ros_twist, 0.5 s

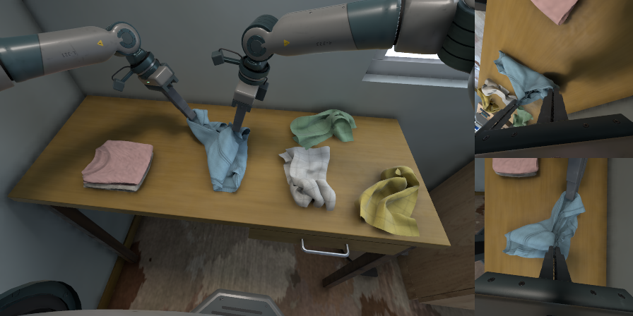R 607 70 932, 0 20 -98, 99 -13 -3, 4. L 652 224 918, 1 -50 -87, 57 72 -41, 3. Base. Head 7 53. Camera 130 11 1414, 60 7 -80, 12 -99 0

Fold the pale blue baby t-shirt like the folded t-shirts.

right_twist: {linear: {x: 0.008, y: -0.008, z: -0.002}, angular: {x: 0.01, y: 0.02, z: -0.10}}
right_gripper: {position: 0.006}
left_twist: {linear: {x: 0.000, y: 0.000, z: 0.000}, angular: {x: 0.00, y: 0.00, z: 0.00}}
left_gripper: {position: 0.000}
cmd_vel: {linear: {x: 0.000, y: 0.000}, angular: {z: 0.000}}
head: {pan: 0.00, tilt: 0.00}
